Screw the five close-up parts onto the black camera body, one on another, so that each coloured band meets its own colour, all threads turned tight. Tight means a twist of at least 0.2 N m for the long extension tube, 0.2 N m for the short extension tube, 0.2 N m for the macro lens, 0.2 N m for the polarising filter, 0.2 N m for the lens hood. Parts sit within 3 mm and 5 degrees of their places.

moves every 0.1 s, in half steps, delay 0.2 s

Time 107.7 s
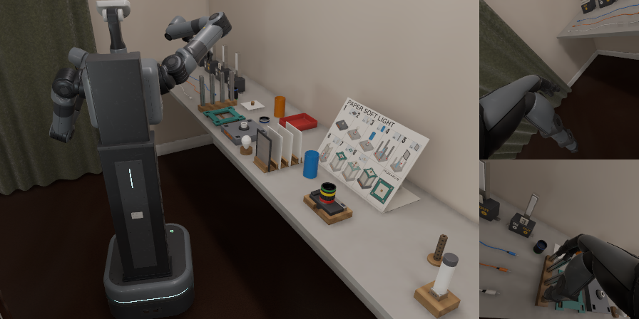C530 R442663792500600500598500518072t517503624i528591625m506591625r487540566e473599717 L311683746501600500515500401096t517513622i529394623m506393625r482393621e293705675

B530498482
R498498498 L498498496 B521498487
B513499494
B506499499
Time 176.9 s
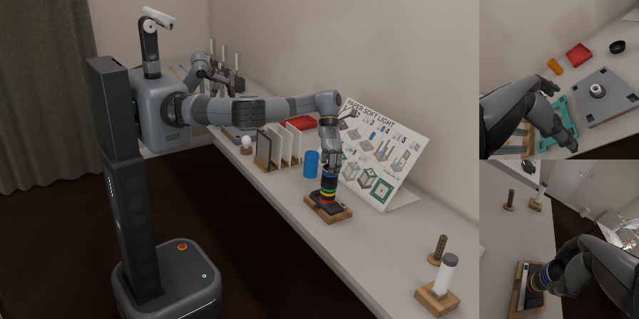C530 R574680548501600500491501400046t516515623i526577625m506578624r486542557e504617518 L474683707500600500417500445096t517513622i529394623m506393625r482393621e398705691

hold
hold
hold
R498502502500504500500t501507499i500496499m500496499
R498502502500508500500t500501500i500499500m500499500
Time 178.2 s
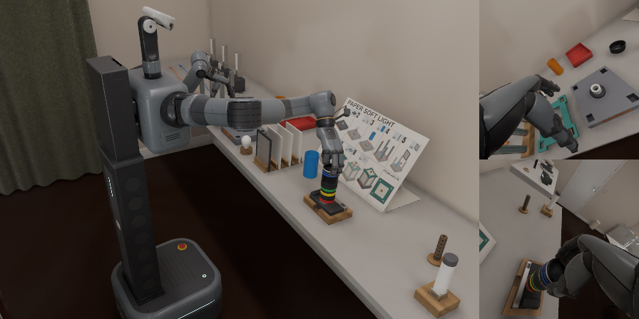C530 R574681548500600500536500407056t516510624i527583625m506583624r487542558e495616511 L473683707500600499417500445096t517513622i529394623m506393625r482393621e398705691

R500500498502390498500r500500504
R500498498502392498500
R500500496500400498500
R502500498502408498500r500500501
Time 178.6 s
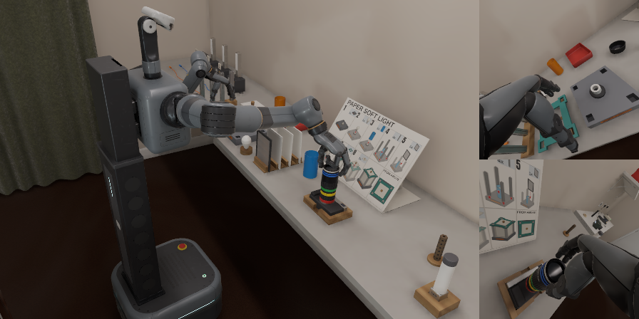C530 R574681548499600500593501463057t517510624i527584625m506583624r487540565e477615502 L473683707500600499417500445096t517513622i529394623m506393625r482393621e398705691

R502498500502414498500
R502498498502420498500
R502498498502424500500
R500498500500424500500
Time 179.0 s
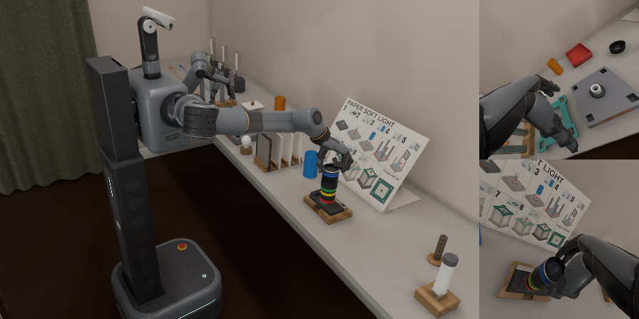C530 R574680548500600499595501531057t517510624i527584625m506583624r487540567e471615501 L473683707500600499417500445096t517513622i529394623m506393625r482393621e398705691

R500500502500420498500
R500500504500416498500
R500498504500406500500
R500498502500396500500
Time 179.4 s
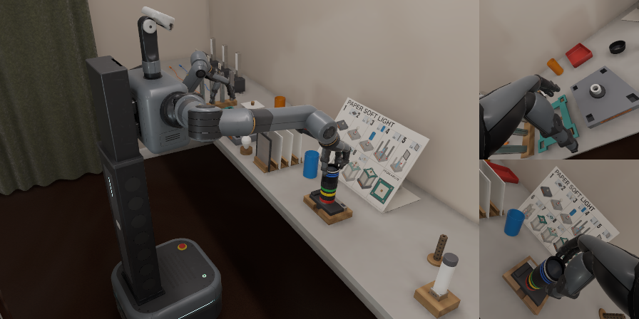C530 R574681547500600499568501573057t517510624i527584625m506583624r487540567e476617501 L473683707500600499417500445096t517513622i529394623m506393625r482393621e398705691

R502498502500390498500
R502498502500390498500
R500498502498392500500
R498500500498390500500
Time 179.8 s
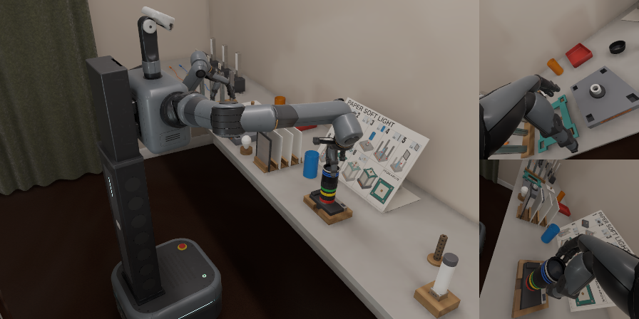C530 R574680547501600500498500600057t517510624i527584625m506583624r487540567e493616509 L473682707500600500417500445096t517513622i529394623m506393625r482393621e398705691

R498502500498390500500e569498578
R498504500496392500500
R498500500496402500500
R498502498496416500500e521498535
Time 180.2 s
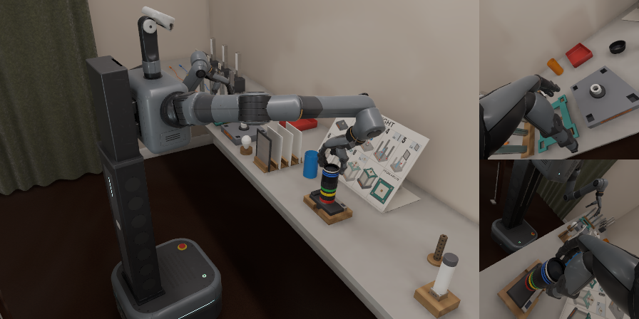C530 R574680547501600501425500566057t517510624i527584625m506583624r487540567e510615525 L473683707500600500417500445096t517513622i529394623m506393625r482393621e398705691

R498500498496448500500
R498500498498480500500
hold
hold
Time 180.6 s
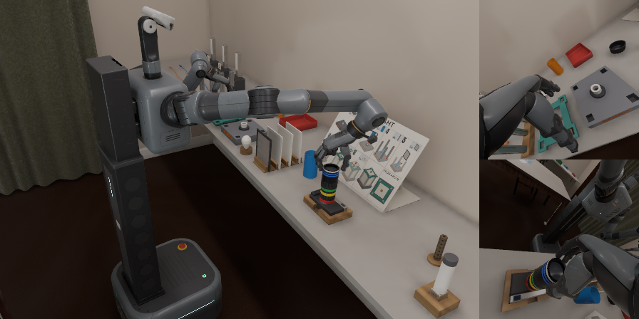C530 R574680548500600501401500512057t517510624i527584625m506583624r487540567e515615533 L473683707500600499417500445096t517513622i529394623m506393625r482393621e398705691

hold
hold
Rt500505500i500496500m500495500
hold
Rt500505500i500496500m500495500
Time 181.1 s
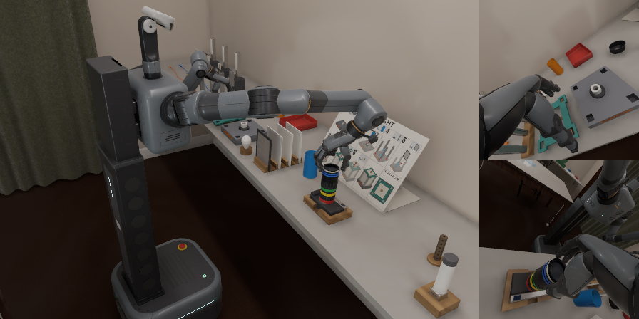C530 R574680547500600500401500511057t517510624i527584625m506583624r487540567e515615533 L473683707500600499417500445096t517513622i529394623m506393625r482393621e398705691

Rt500504500i500495500m500501500
Rt500499500i500495500m500501500
Rt500501500i500499500m500499500
Rt501506499i500498499m500496499r500500499
Rt501512499i500495499m500493499r500500497
R502500500500516500500t501513498i500494499
R502500500500546500500m500493499r500500497
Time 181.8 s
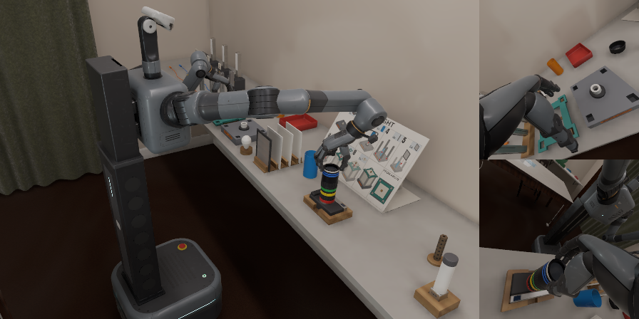C530 R574680547500600500401500511049t517515623i526579625m506580624r487540566e515615533 L473683707500600499417500445096t517513622i529394623m506393625r482393621e398705691

R500498500500574500500t501513498i499492499m500492498r500500497
R500500500500596502500r500500497
R500500500502606502500t501512499r500500497e454492444
R500500500502610500500
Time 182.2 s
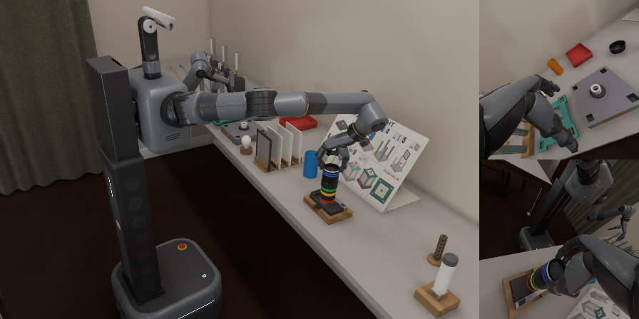C530 R574680547500600500413501550047t517516623i526579624m506580624r487540562e513615530 L473683707500600499417500445096t517513622i529394623m506393625r482393621e398705691

R500500498502610500500m500492499r500501497
R500502496502608502500
R502502496502608502500
R502504498500610502500r500501498
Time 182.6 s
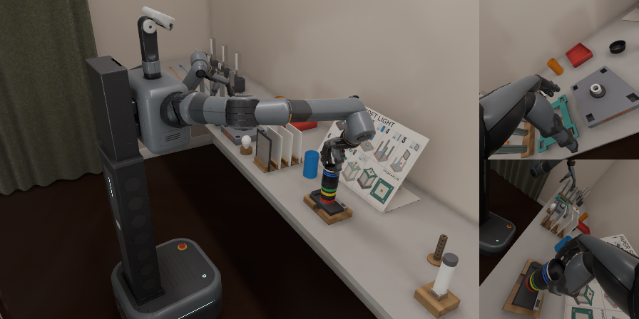C530 R573680548500600499488501599047t517516624i526579624m506580625r487541558e496616511 L473682707500600499417500445096t517513622i529394623m506393625r482393621e398705691

R502506496500606500500
R502506496500596500500e427506470
R504504494500590500500
R504504494498584498500e460472497
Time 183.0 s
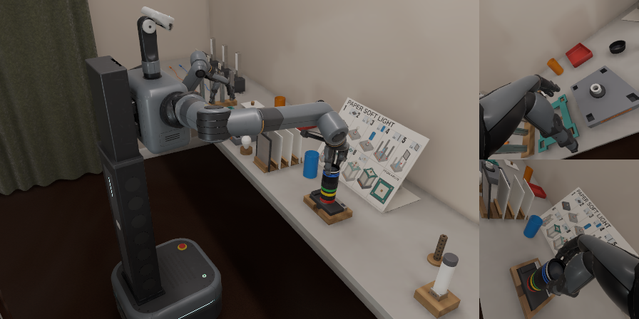C530 R573680548499600499556501583047t518516624i526579624m506579625r487542557e481618503 L473682707500600499417500445096t517513622i529394623m506393625r482393621e398705691

R502506496498578498500
R500506498500576500500
R502506496500580500500
R502506496498584500500
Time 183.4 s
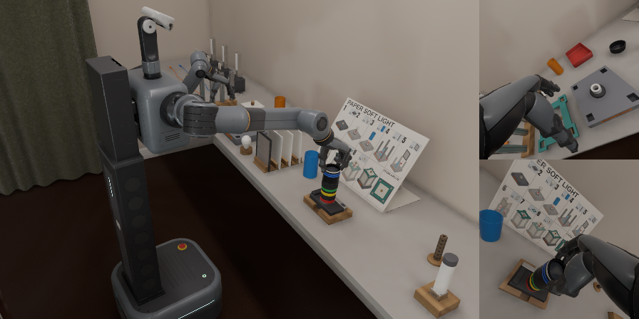C530 R573680548499600500596501528047t518515624i526579624m506579625r487542556e471613501 L473683707500600499417500445096t517513622i529394623m506393625r482393621e398705691

R500506496498588500500t499513498m500494499r500501500e534504507
R500506496498598500500
R500504496498608500500
R500504496498610502500
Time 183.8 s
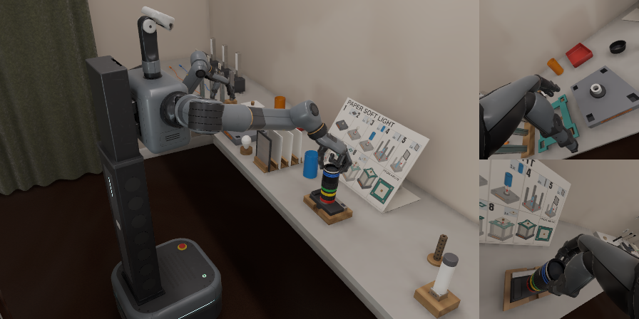C530 R574680549500600502592501462047t517515624i526578624m506578625r486543556e479613503 L473683707500600499417500445096t517513622i529394623m506393625r482393621e398705691

R498504498496610502500
R498504500496610504500i500495500
R498502500498604504500
R498502500498592502500
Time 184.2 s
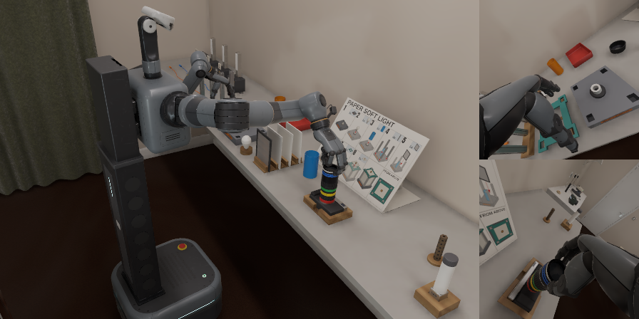C530 R574680549501600501543501410047t516514623i526577624m506577624r486543556e492615509 L473683707500600499417500445096t517513622i529394623m506393625r482393621e398705691

R498502500498568502500
R498502500500534502500
hold
hold
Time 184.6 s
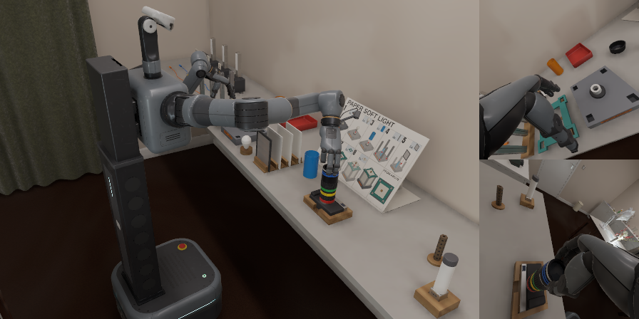C530 R574680548500600500483500402047t516514623i526578625m506578625r486543556e506618519 L474683707500600499417500445096t517513622i529394623m506393625r482393621e398705691

R498502500
Rt502515498
R498502502500502500500t501508499i500497499m500497499
R498502500500506500500t500501500i500499500m500499500
R500502500500506500500t500499500i500501500m500501500e504496506
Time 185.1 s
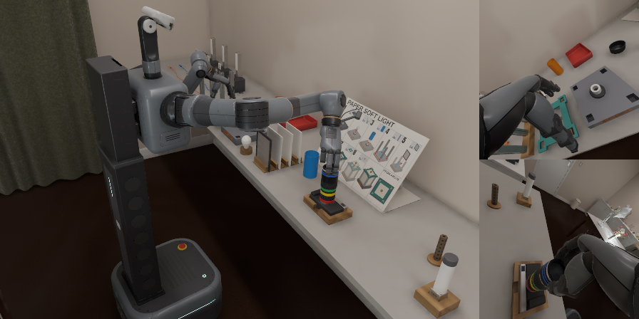C530 R574680548500600500482500402047t516515623i526578625m506578625r486543556e506618519 L474683707500600499417500445096t517513622i529394623m506393625r482393621e398705691

R500502500500500500500t500498500i500501500m500501500e500496502
R500498500500480500500t500498500i500502500m500503500e490496492
R498500498500448500500t500497500i500503500m500503500
R500500496500422498500t500497500i500504500m500504500
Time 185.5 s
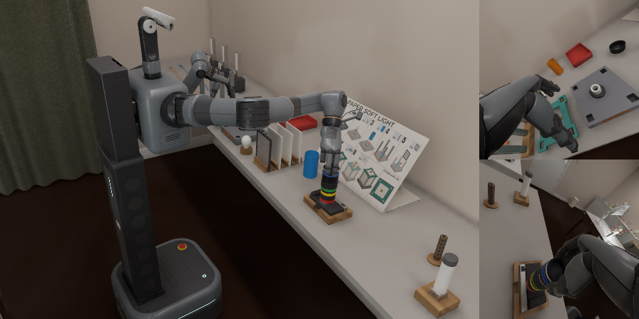C530 R574681548500600500480500402050t516513623i526579625m506579625r486543556e507618520 L473683707500600499417500445096t517513622i529394623m506393625r482393621e398705691

R500500496500404498500r500499502
R500498498500394500500r500499505
R500498498500390498500r500499505
R502498498500392498500t501500500r500499505e411490457
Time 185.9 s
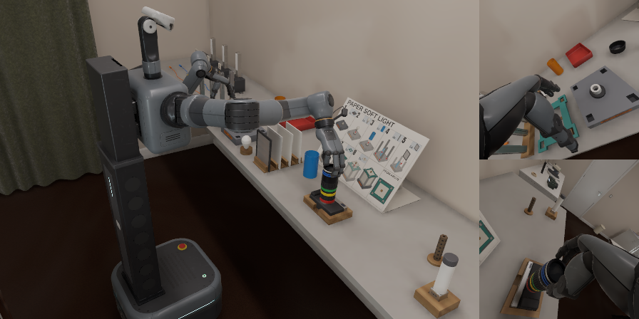C530 R574681548499600500543500410057t516509623i527583625m506583625r486542557e493615510 L473683707500600499417500445096t517513622i529394623m506393625r482393621e398705691

R500500496500390498500r500499504
R502500498502396498500r500499504
R502498498502406498500r500499503
R502498498502412498500t500501500
